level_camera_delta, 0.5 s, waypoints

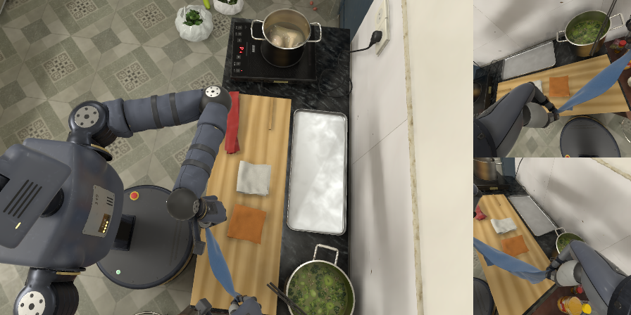R 15 962 -93, -19 96 20, 90 9 42, 0, tips 13 39 125, 17 48 125, 7 45 62, -10 43 56, -22 42 51. L -79 963 105, -32 93 -18, -90 -36 -25, 0, tips 15 -40 125, 17 -52 126, 7 -45 63, -10 -43 56, -22 -42 51. Base. Camera 2007, 1 95 31, 100 -1 0

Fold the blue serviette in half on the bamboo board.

R523500532500472497500t503513496i501492497m500500500r500500500l501499500 L481500497499481509500t501489496i502510497m500500500r500500500l500500500 B500500501
